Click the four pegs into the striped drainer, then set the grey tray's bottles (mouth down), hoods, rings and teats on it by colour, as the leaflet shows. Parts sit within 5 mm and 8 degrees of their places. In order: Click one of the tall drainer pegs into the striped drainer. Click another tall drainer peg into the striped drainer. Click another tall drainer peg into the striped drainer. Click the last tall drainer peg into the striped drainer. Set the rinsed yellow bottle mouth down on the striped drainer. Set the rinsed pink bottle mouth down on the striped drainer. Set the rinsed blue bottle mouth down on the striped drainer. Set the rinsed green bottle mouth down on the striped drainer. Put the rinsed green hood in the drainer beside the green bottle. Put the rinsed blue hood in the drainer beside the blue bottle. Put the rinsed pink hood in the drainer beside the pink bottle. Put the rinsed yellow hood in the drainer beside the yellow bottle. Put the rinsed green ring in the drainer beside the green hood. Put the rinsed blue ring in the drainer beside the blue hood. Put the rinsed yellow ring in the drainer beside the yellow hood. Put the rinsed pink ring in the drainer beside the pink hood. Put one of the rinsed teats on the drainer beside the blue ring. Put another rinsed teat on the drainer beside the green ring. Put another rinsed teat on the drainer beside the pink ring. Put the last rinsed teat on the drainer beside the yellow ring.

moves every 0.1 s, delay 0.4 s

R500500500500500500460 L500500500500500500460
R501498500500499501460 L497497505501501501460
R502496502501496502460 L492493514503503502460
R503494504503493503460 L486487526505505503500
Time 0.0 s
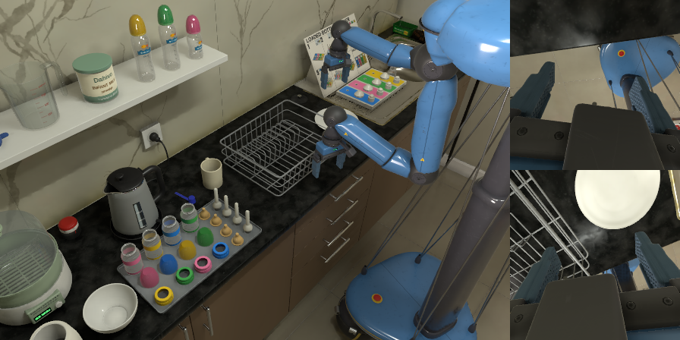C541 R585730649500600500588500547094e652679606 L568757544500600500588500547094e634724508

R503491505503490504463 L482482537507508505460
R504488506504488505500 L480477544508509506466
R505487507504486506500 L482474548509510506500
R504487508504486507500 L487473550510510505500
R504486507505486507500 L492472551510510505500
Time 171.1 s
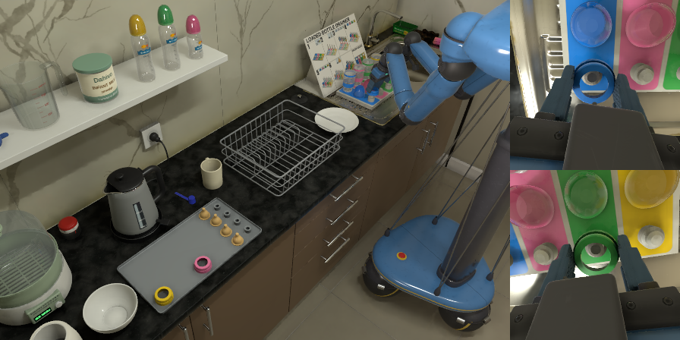C541 R669771732479596520568500573054e729745663 L642769703483596523580500560049e661745617

R500514499 L500513500
R501508499500500500513 L500508499500500500517
hold
R500500500
hold
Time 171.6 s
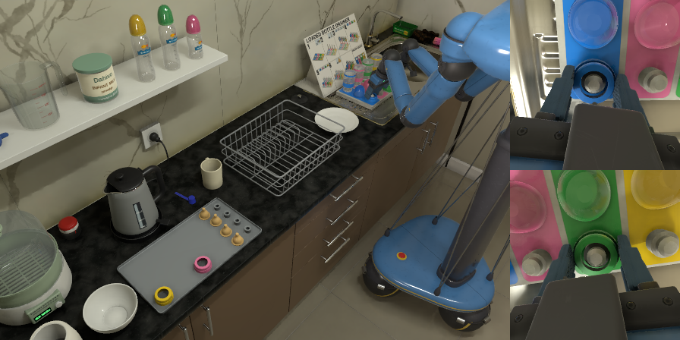C541 R669780732479596520568500573054e731746662 L642778703483596523580500560049e661747614

hold
hold
hold
hold
R502491498 L502494499
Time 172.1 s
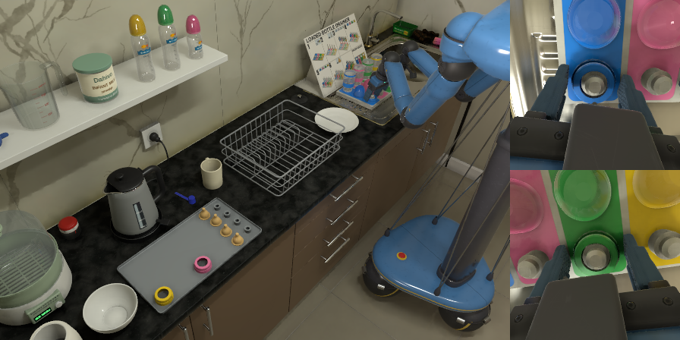C541 R669782732479596520568500573067e731746661 L642779703483596523580500560067e662747614

R503482496 L502486497
R496471496502502502500 L500478495501504500500
R485464496503503503500 L496472494502508501505
R473464496503504503500 L484471494502511501500
R463467497503504503500 L473473495502513500500
R458468499504504503500 L468475496503514500500
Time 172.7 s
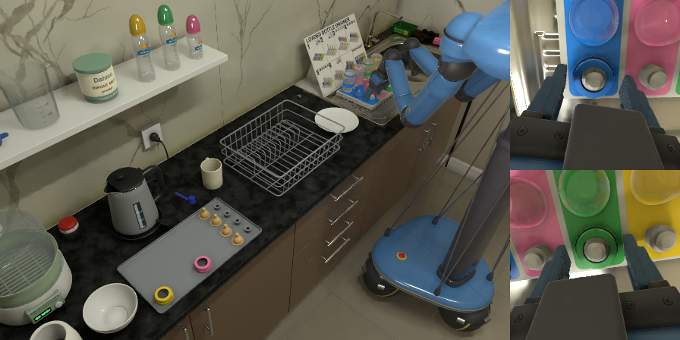C541 R669776731478596520569500573067e731746661 L642775702483596523581500559066e662747614

R458468500504504503500 L467476497503514500500
R459468499504505503500 L467476496503514501500
R459469499504505504500 L467476496503514501500
R460471498504504504500 L470478496502513501500
R463477498504503503500 L474481497502511500500
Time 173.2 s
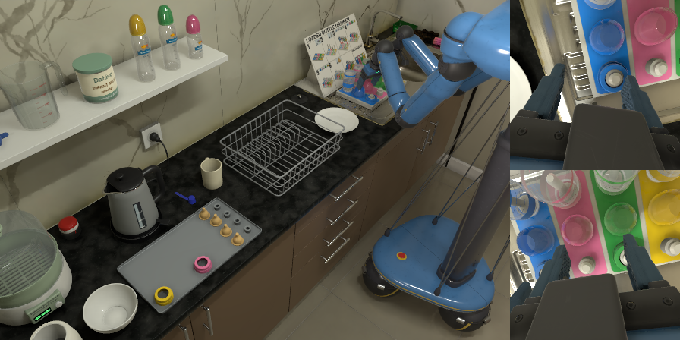C541 R652757730475592528574500567067e721740664 L630760699488594532592498539071e656746614

R473492499503503503500 L481486498502509500500
R485506500502502502500 L487490498501506500500
R495507500 L494494499
R500502500
L501500500500500501500
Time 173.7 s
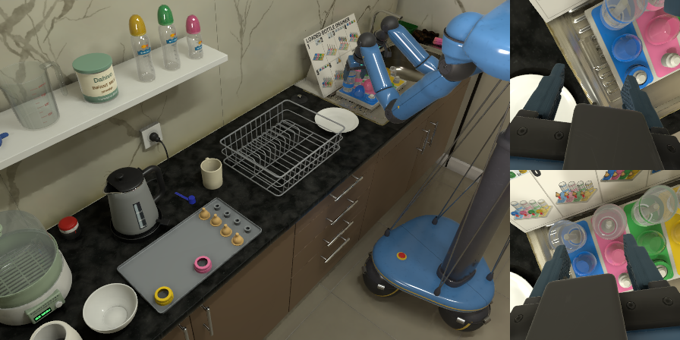C541 R630743729472588537579500561067e706729666 L614749697496592538599498515071e646742617

L500500500
hold
hold
hold
B500501501
